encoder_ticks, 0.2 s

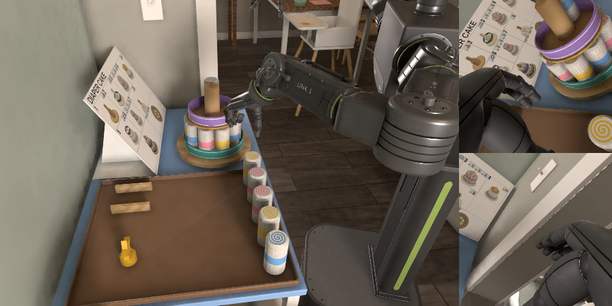R joints 138 71 -111 130 -107 72 -118, 476 -250 1175, 26 0 -97, 97 0 26, 81, tips 13 -10 103, 18 89 104, 3 89 105, -11 90 102, -24 88 86. L joints 109 77 -108 129 74 -55 32, 456 241 1012, 2 0 -100, -90 43 -1, 61, tips 13 -2 105, 20 -76 105, 6 -76 105, -8 -34 56, -18 -33 50. Torso joints 714. Base. Camera 331 941 1447, 19 -79 -59, -97 -23 0
3619,2855,781,3522,825,2865,704,81,13,-10,103,18,89,104,3,89,105,-11,90,102,-24,88,86,3293,2921,814,3514,2889,1427,2415,61,13,-2,105,20,-76,105,6,-76,105,-8,-34,56,-18,-33,50,714,0,0,2048

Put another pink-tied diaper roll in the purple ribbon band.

3619,2854,781,3522,825,2865,705,81,13,-10,103,18,89,104,3,89,105,-11,90,102,-24,88,86,3264,3075,798,3533,2943,1463,2219,61,13,-1,105,20,-76,105,6,-76,105,-8,-34,55,-18,-33,49,714,0,0,2048
